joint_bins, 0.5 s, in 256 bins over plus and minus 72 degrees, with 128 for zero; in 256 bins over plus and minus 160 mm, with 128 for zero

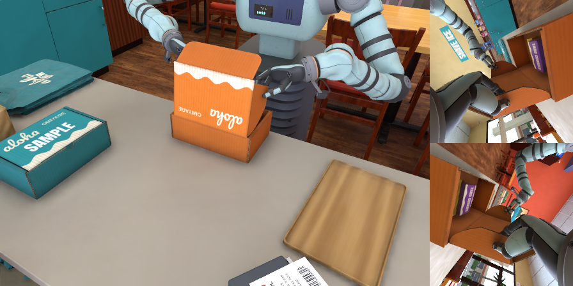R joints 49 72 -53 124 51 -11 -41, 499 -116 984, 87 30 -40, -27 95 12, 0, tips 14 33 103, 18 41 105, 3 43 103. L joints 24 40 -13 123 84 -54 -73, 500 120 984, 87 -29 -39, 26 96 -12, 0, tips 13 -33 102, 18 -42 105, 3 -45 102. Torso joints 232. Base. Camera 1203 346 1373, -71 -36 -60, -46 89 1

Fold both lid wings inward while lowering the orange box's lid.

118 114 144 134 118 98 144 0 127 127 128 128 127 128 128 129 129 129 121 124 135 102 120 150 0 128 128 128 128 128 128 128 128 128 128 128 128 128
